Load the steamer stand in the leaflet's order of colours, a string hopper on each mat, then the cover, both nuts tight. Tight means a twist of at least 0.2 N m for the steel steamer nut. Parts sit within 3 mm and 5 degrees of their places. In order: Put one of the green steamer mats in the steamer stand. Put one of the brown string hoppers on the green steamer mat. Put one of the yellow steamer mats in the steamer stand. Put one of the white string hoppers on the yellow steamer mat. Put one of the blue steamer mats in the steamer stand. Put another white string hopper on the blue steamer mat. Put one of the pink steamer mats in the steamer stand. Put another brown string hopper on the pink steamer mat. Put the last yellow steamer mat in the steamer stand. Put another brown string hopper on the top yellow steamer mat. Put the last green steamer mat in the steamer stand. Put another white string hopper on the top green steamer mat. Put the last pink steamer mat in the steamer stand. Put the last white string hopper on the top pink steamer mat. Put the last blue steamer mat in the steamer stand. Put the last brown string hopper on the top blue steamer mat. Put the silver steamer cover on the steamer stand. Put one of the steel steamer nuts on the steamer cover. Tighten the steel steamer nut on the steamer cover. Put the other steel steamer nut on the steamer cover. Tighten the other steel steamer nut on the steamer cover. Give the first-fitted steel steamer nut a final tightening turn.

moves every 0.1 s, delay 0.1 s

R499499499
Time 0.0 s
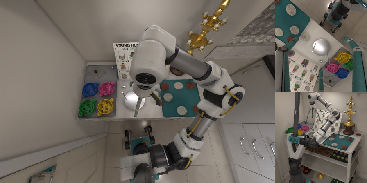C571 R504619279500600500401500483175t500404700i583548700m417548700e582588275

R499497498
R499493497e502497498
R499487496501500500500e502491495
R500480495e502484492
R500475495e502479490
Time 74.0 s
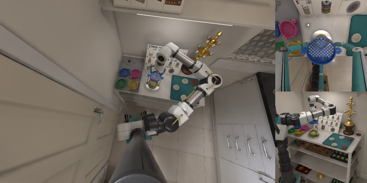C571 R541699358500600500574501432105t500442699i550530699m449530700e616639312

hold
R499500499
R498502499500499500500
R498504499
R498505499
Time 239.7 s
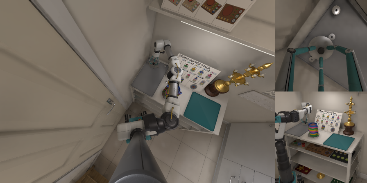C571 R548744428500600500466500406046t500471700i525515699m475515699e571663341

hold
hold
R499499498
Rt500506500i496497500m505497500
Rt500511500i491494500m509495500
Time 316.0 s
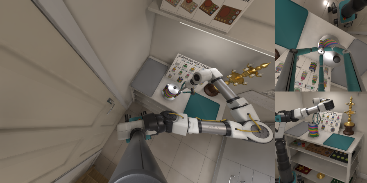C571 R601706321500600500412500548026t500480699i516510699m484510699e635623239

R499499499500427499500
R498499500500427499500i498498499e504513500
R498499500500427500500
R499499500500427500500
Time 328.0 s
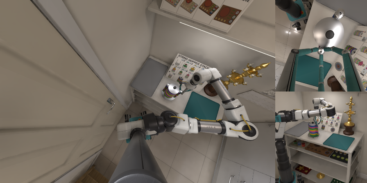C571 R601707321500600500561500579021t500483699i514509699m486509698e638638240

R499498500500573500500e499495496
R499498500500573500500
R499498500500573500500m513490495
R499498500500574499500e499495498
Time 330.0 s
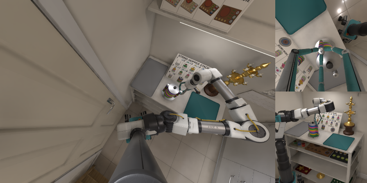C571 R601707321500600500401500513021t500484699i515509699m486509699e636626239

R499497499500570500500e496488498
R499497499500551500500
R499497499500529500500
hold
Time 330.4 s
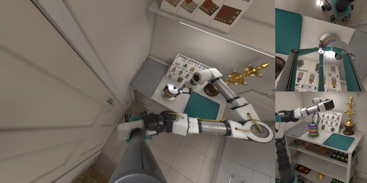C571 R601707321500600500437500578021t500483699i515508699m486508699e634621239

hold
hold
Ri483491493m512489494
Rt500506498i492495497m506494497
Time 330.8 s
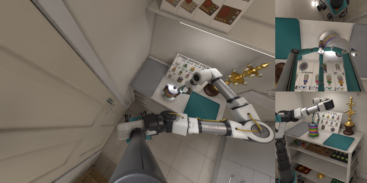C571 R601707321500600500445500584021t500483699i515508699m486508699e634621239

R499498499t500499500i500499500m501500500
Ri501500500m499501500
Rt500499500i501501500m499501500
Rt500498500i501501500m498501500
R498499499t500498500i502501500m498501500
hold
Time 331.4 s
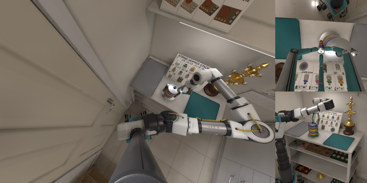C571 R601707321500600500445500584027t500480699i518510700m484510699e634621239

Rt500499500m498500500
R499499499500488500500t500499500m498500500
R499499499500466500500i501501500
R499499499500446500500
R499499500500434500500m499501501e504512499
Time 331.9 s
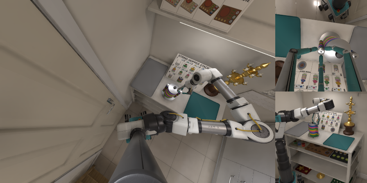C571 R601707321500600500435500576031t500479699i519511700m482510699e634622239

R498499500500429500500t500499501
R499499499500427500500t500499500e504514499
R499499499500427500500
R499498499501427500500
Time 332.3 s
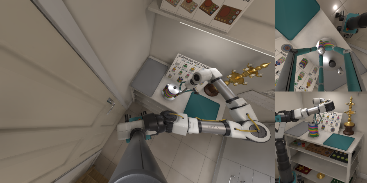C571 R601707321500600500401500511033t500478700i520511700m480511700e635625239

R498498499500427500500e503510499
R498499499500427500500
R498499500500427499500
R499499500501427500500e502511500
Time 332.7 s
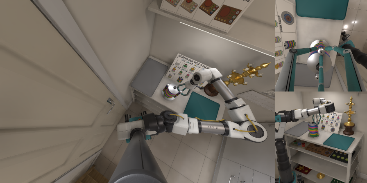C571 R601707321499600500424499435033t500478699i520511700m480511700e636629239

R499499499501426500500
R499499499500426500500
R499498499500427500500
R499498499500427500500e501508501
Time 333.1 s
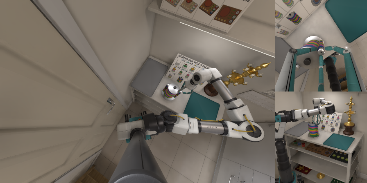C571 R601707321500600500496500400033t500477699i520511700m480511700e637632239

R499499499500427500500
R499499499501427500500
R499499499500427500500e502508498
R498498499500427500500
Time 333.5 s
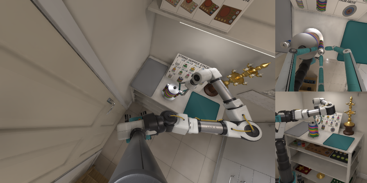C571 R601707321500600500570500429033t500477699i520511700m480511700e637634240

R498499499500427500500
R499499500500427500500
R499499500500427500500e501506499
R499499500500427500500
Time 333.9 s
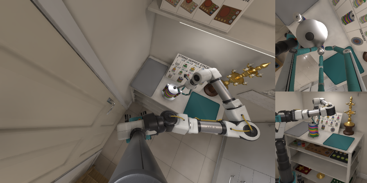C571 R601707321500600500600500502033t500477699i520511700m480511700e638636240

R499499499500426500500
R499498499500426500500e501506498
R498498499500427500500
R498498499500427500500
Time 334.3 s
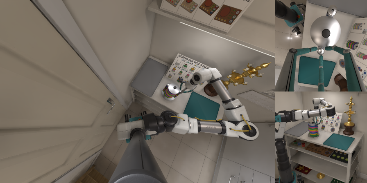C571 R601707321500600500574500567033t500477699i520511700m480511700e638638240

R499499499500439500500
R499499499500461500500
R499499499500481500500
hold
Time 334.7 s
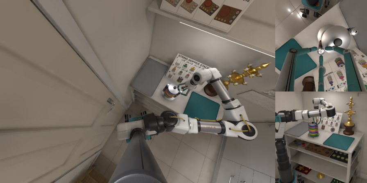C571 R601707321500600500503500600033t500477699i520511700m480511700e638639240

Rt500504501i495497500m505497500
hold
Rt500505500i495497500m505497500
Rt500504498i495497498m504497498
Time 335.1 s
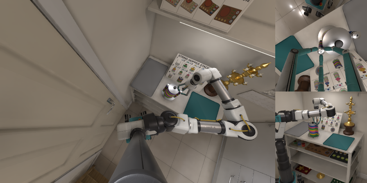C571 R601707321500600500497500600025t500481700i517509700m484509700e638639240

Rt500507497i490494496m509495496
Rt500508497i489494496m510494496
R499498499500512500500t500508497i489493495m510494496
R499498499500534500500t500509497e500500497
R499498499500554500500t500508498i489493496m510494496
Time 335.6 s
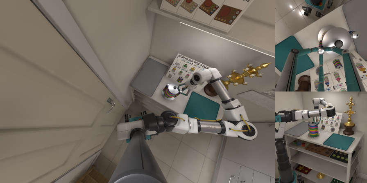C571 R601707321500600500500500600022t500482699i515509699m486508699e638639240

R499498499500566500500i488494496m509493496
R498498499500571500500e499496498
R498498500500573500500
R498498500500573499500
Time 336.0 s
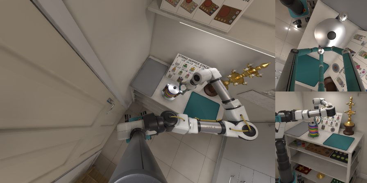C571 R601707321500600500561500579021t500482699i515508699m487509699e638638240

R498498500500573499500
R498498500500573499500e499495498
R498498500501573500500t500510497i488493496m512492496
R499498500501573500500t500511497i486492495m514490495
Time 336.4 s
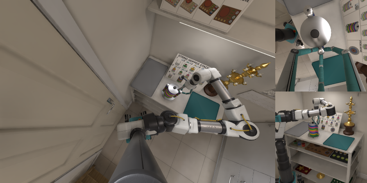C571 R601707321500600499598500520021t500482699i514508699m486508699e638636241

R499498500501573500500t500512496i485491494m516489494e499496495
R498498500500574500500
R499498500500574500500
R499498500500573500500i485490494
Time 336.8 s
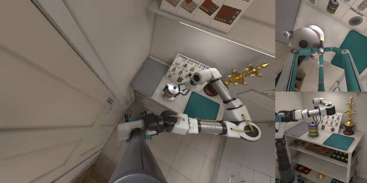C571 R601707321500600500576500434021t500483699i514509699m486509699e637635240

R499498500500573500500
R499497500500573500500e498493498
R499497500500574500500
R499498500500574499500
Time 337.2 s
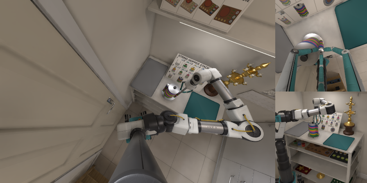C571 R601707321500600500504500400021t500483699i514509699m486509699e637632240

R499498500500573499500e498492499
R499497501500573499500m515487493
R499497500500573500500
R500498500500573500500e497491498
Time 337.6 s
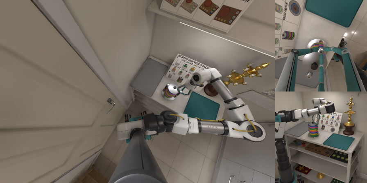C571 R601707321500600500437500422021t500483699i514509699m487509699e636629240

R500497500500573500500
R500497500500574500500
R500497500500574499500e497489498
R500497500500574499500
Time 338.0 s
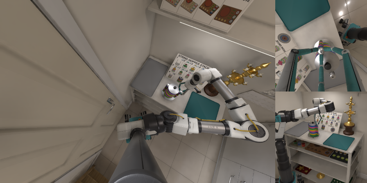C571 R601707321500600500400500503021t500483699i515508699m487509699e635626239

R500497500500573499500
R500497499501561500500i483491494m514487494
R500497499501539500500
hold
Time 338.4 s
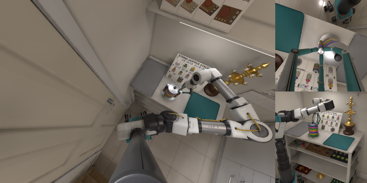C571 R601707321500600499426500567021t500483699i515508699m487509699e634622239

R499497499500507500500
hold
hold
Rt500509498i485493495m511489495
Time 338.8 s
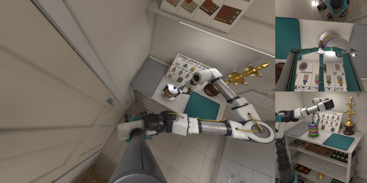C571 R601707321500600500445500583021t500483699i515508699m487508699e634620239

Rt500505499i491496497m506493497
R499498499t500502499i497499499m502498499
Rt500500499i501500500m500501500
Rt500499500i501500500m499501500
Rt500499500i501501500m499501500
R499499499t500498500i502501500m498501500
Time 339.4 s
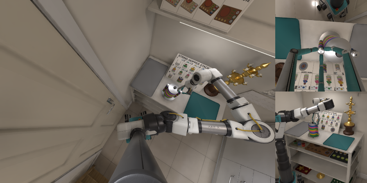C571 R601707321500600500445500584025t500480699i517509700m485510699e634620239

hold
Ri502501500m497501500
R499499499500496500500m497501500
R499499499500477500500t500499501e503508499
R499499499500456500500
R498499499500439500500m499500500
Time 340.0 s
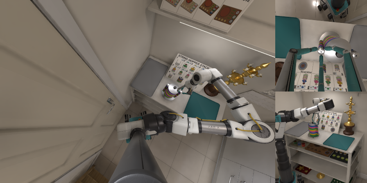C571 R601707321500600500440500580031t500479699i519511700m482511699e634621239

R498499500500431500500e504513500
R498498500500428500500
R499498499500427499500e504514499
R499498499500427500500
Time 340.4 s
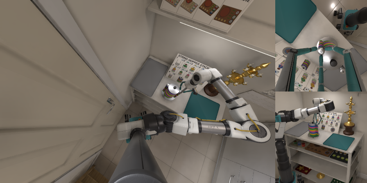C571 R601707321500600500402500521032t500478700i519511700m481511699e635625239

R499499499500427500500
R499499499500427500500
R499499500501427500500e502510499
R498499499501427500500
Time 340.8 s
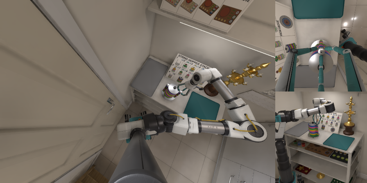C571 R601707321500600500418499443032t500478700i519511700m481511699e636629239

R498499499500427500500
R498499499500427499500
R499498500500427500500e502509500
R499498499500427500500
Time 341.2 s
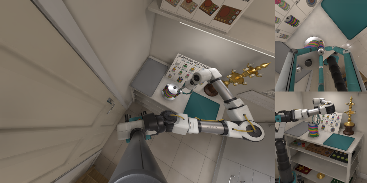C571 R601707321500600500485500401032t500478700i519511700m481511699e637631240

R499499499500427500500
R499499499500427500500e502509498
R499499499500427500500
R499498499500427500500
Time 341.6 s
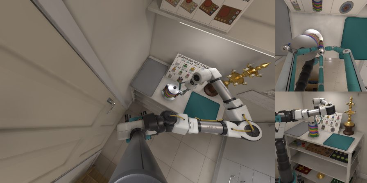C571 R601707321500600500562500422032t500478700i519511700m481511699e637634240

R499499499500427500500
R498499500500426500500
R498499500500426500500e501506500
R498499500500427500500
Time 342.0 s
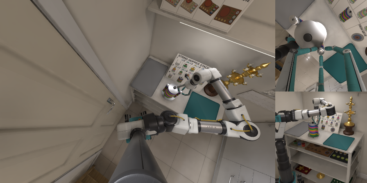C571 R601707321500600500600500492032t500478700i519511700m481511699e638636240

R499498499500427500500
R499498499500427500500e501507498
R499499499500427500500
R499499499500427500500
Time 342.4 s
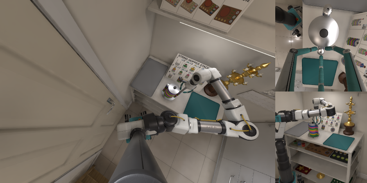C571 R601707321500600500574500567032t500478700i519511700m481511699e638638240

R499499499500431500500
R499499499500449500500
hold
hold
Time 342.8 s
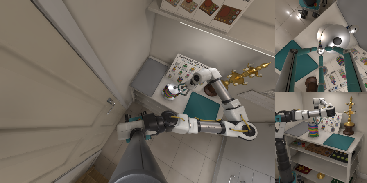C571 R601707321500600500508500600032t500478700i519511700m481511699e638639240

Rt500504500i497499500m502499500
Rt500506500i495497500m504498500
Rm504498500
Rt500502499i498499499m501499500
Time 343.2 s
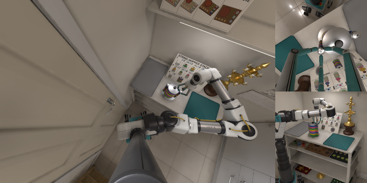C571 R601707321500600500498500600027t500481700i517510700m483510699e638639240

Rt500509497i489494496m509495497
Rt500516494i481489492m517490493
R499498500500503500500t500517494i480488492m517490493
R499498500500519500500i482489493m515491494e500502499
R499498500500538500500t500515495i481489493m516491494
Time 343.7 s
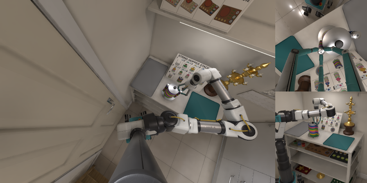C571 R601707321500600500499500600021t500483699i515508699m486508698e638639240

R499498500500552500500i481490492m515490493
R499498500500559500500
R499498500500562500500e499496498
R499498500500562500500
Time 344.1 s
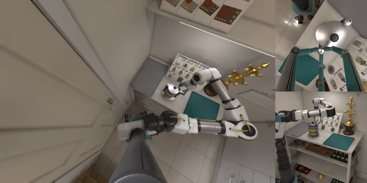C571 R601707321500600500538500593021t500483699i515508699m487508698e638638240

R499498500500562500500t500517494i479490492m517489493
R499498500500562500500
R499497500500563499500e500497497
R499498500500560499500m519489492
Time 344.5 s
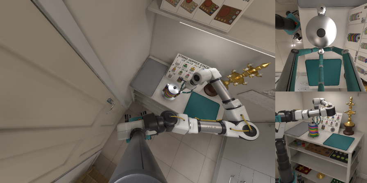C571 R601707321500600500592501540020t500483699i514508699m486508698e638637240

R499498500500543500500
R499498499500524500500
hold
hold
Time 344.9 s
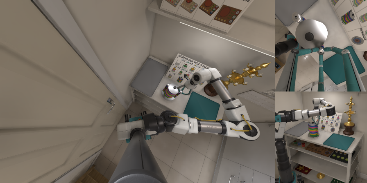C571 R601707321500600500599500488020t500483699i514508699m486508698e638636240

hold
hold
R499497500500514500500
R499497500500527500500
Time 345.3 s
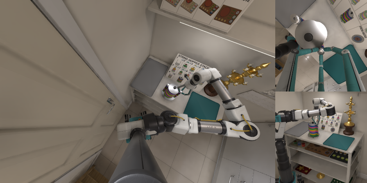C571 R601707321500600500599500485020t500483699i514508699m486508698e638636240

R499498500500538500500t500514496i484490494m516491494
R499498500501542500500t500515495i482489493m518489493
R499498500501543499500t500516495i480489492m519488492e499497498
R499498499500543499500i481489492
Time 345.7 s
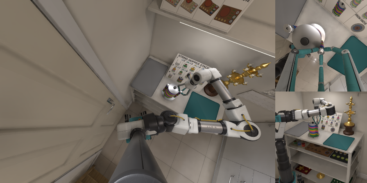C571 R601707321499600500588500452021t500484699i514508699m486509699e638635240

R499498500500544500500t500515495m518488492
R499498500500544500500i482490492m517489492
R499497500500544500500
R499497500500543500500e499497499
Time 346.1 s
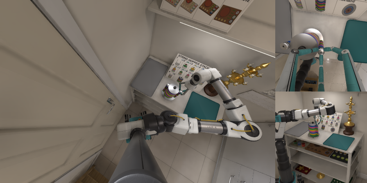C571 R601707321500600500555500417020t500484699i514508699m485509698e637634240

R499497499500543500500t500512497i484491494m516489494
R499497499500542500500t500510497i485492494m514490494
R499498499500537500500t500512496i483490493m517488493
R498498499500530500500t500510497i486492495m514490495
